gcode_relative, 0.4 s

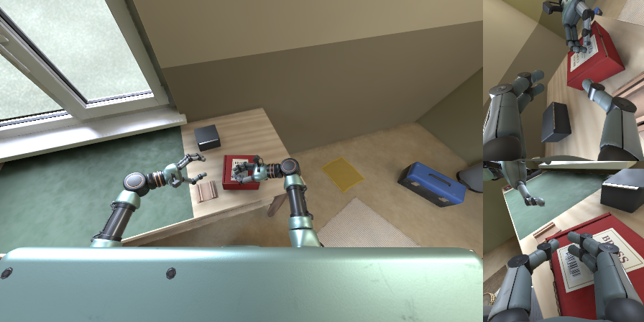R 464 28 103, 14 90 -41, 94 -25 -22, 12, tips 0 -15 146, 12 14 147, -12 14 147. L 466 169 156, 45 -86 -24, -49 -2 -87, 59, tips 0 39 146, 12 -37 147, -12 -38 146. Base. Head 0 57. Camera 131 8 737, 53 0 -85, 0 -100 1

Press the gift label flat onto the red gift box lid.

T1 G91 G1 X-9.1 Y0.2 Z-11.4
T2 G91 G1 X-0.2 Y-0.1 Z0.1 A0.0 B0.0 C0.0 S59.3
